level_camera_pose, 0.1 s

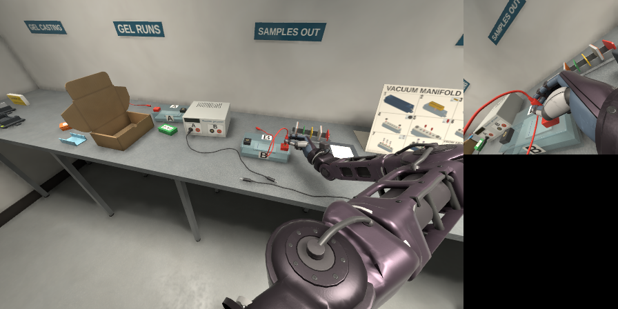R 229 392 556, -86 8 50, 50 -1 87, 8, tips 12 26 104, 19 47 105, 5 47 105, -9 36 47, -18 35 43. Base. Head -50 40. Camera 503, 0 65 76, 100 0 0
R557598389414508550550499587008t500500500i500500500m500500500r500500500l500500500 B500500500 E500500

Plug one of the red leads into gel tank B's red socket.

R557599389414508550550499587000t501511497i499494498m499495497
